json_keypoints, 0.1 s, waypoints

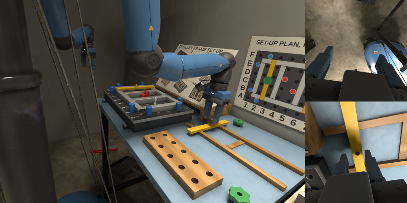R 412 -379 56, 0 0 -100, -40 -92 0, 37. L 433 464 132, 0 0 -100, 0 -100 0, 94. Base. Camera -244 -519 331, 78 52 -34, 58 -81 9
{"right": {"points": [411.5, -378.7, 176.4, 423.2, -352.8, 56.4, 400.4, -404.9, 56.4]}, "left": {"points": [433.3, 464.4, 251.5, 433.2, 407.4, 131.6, 433.2, 521.4, 131.5]}, "base": [0.0, 0.0, 0.000]}

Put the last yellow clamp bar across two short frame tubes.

{"right": {"points": [408.5, -379.1, 157.5, 420.7, -353.4, 37.5, 397.2, -405.3, 37.6]}, "left": {"points": [433.2, 464.3, 251.6, 433.1, 407.3, 131.6, 433.1, 521.3, 131.6]}, "base": [0.1, 0.4, 0.000]}
